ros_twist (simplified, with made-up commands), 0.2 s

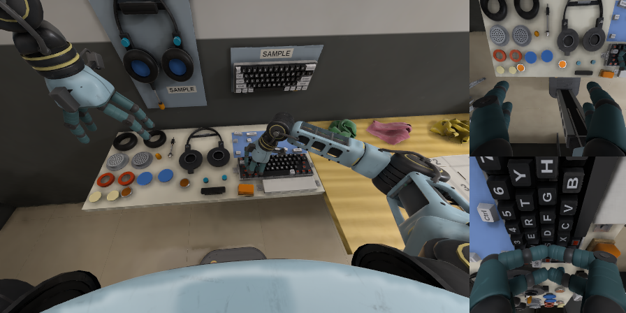R 443 -86 30, 0 35 -94, -100 0 0, 0, tips 18 -6 107, 19 6 107, -19 6 109, -19 -6 109. L 394 241 302, 0 0 -100, 0 -100 0, 112, tips 19 66 131, 19 -66 131, -19 -66 131, -19 66 131. Camera 123 -4 558, 57 -5 -82, -8 -100 0

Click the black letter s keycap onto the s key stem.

right_twist: {linear: {x: -0.001, y: 0.003, z: -0.012}, angular: {x: 0.00, y: 0.00, z: 0.00}}
right_gripper: {position: 0.000}
right_thumb: {thumb_x: 0.000, thumb_y: 0.000, thumb_z: 0.000}
right_index: {index_x: 0.000, index_y: -0.005, index_z: -0.001}
right_middle: {middle_x: 0.000, middle_y: -0.006, middle_z: 0.000}
right_ring: {ring_x: 0.000, ring_y: 0.006, ring_z: -0.002}
left_twist: {linear: {x: -0.001, y: 0.001, z: 0.000}, angular: {x: 0.00, y: 0.00, z: 0.00}}
left_gripper: {position: 0.112}
left_thumb: {thumb_x: 0.000, thumb_y: 0.000, thumb_z: 0.000}
left_index: {index_x: 0.000, index_y: 0.000, index_z: 0.000}
left_middle: {middle_x: 0.000, middle_y: 0.000, middle_z: 0.000}
left_ring: {ring_x: 0.000, ring_y: 0.000, ring_z: 0.000}
